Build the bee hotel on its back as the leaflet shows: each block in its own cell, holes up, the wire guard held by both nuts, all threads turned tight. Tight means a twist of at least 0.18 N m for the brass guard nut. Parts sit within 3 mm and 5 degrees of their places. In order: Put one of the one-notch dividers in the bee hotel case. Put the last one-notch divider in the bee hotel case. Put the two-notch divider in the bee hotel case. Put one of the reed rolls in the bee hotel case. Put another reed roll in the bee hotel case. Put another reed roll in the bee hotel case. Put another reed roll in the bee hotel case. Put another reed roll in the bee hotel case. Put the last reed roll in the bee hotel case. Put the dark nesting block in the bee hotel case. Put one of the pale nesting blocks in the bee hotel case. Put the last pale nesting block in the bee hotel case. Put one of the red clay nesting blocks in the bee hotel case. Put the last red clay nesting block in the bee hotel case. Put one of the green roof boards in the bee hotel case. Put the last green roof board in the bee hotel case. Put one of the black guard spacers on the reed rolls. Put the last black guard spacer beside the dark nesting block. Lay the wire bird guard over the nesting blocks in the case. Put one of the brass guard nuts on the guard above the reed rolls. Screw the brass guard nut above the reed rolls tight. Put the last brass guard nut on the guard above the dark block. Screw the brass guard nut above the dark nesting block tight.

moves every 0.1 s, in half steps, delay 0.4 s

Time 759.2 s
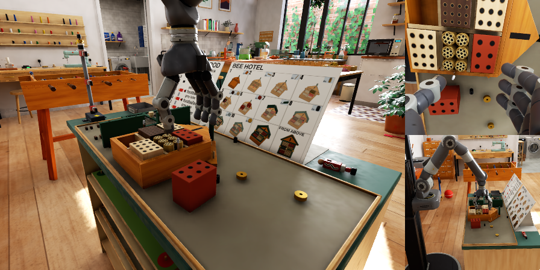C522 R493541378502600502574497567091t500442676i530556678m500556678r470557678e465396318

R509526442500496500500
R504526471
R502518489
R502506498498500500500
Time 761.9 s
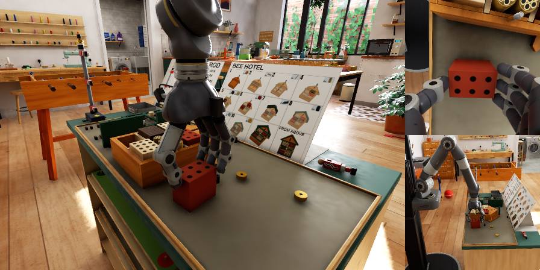C522 R498557347501600502569498573076t500450676i530549678m500549678r470549678e473398312

R500468500t500507500i500496500r500496500
R500480500
R500492500
hold
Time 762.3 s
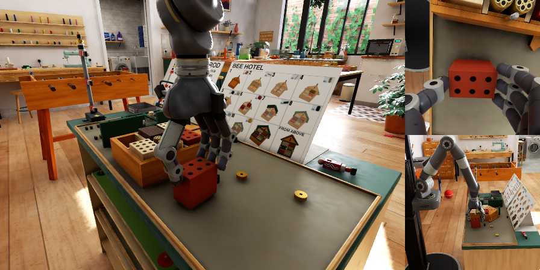C522 R498555348501600502569498573075t500450676i530548678m500549678r470548678e472397310

Rt500508499
R500496500
R500482500500494500500
R498466502500488500500
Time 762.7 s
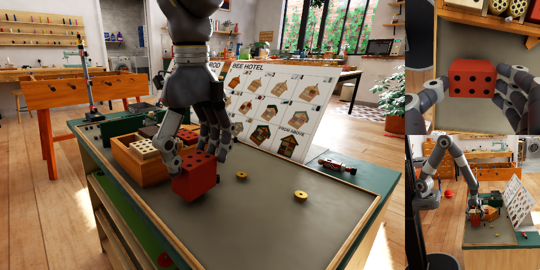C522 R498551347501600502569498573076t500449676i530548678m500549678r470548678e469395308

R493448505500478500500e475478468
R487436510500470500500e463472461
R480436517500466500500
R472444527500464500500
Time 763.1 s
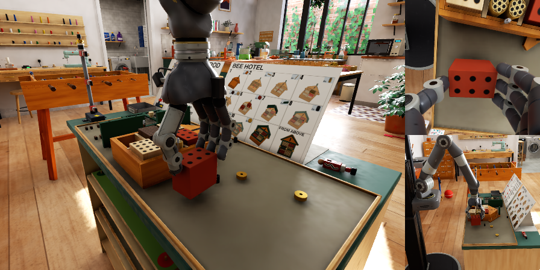C522 R498548348501600502566498575076t500450676i530548678m500549678r470548678e469394307

R465456534500464500500
R461466537500466502500
R460478539500466502500
R458486541500464502500
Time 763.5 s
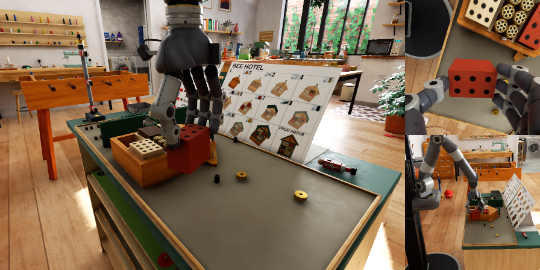C522 R494535351501600502547497588076t500450676i530548678m500549678r470548678e461388300

R456492541500464502500
R458496539500464500500
R458498539500464500500
R456498541500464500500
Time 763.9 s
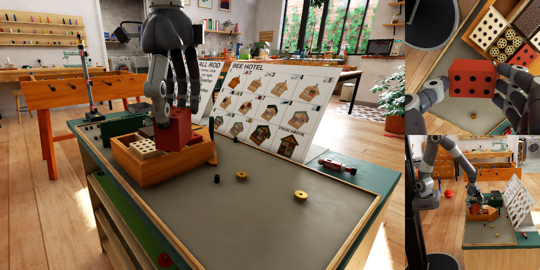C522 R485529359501600502521498598076t500450676i530548678m500549678r470548678e455386299

R456498541500466502500
R456498541500466502500
R456498541500464500500
R454500544502464500500
